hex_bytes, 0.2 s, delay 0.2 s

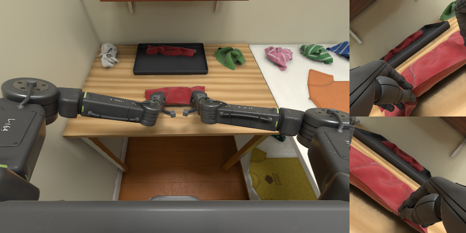R 83 559 435, -14 94 30, -1 -31 95, 0, tips 12 40 104, 19 43 106, 4 43 107, -10 38 102, -23 40 92. L -53 558 428, 14 94 30, 1 30 -95, 0, tips 12 -39 105, 18 -45 106, 2 -39 105, -11 -38 102, -23 -40 92. Base. Head 0 57. Camera 1436, 0 84 54, 100 0 0

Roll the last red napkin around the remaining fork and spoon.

800800800800800800FFF80080080080080080080080080080080080080080080080180480B800800800FF5800800800800800800800800800800800800800800800800800800800800
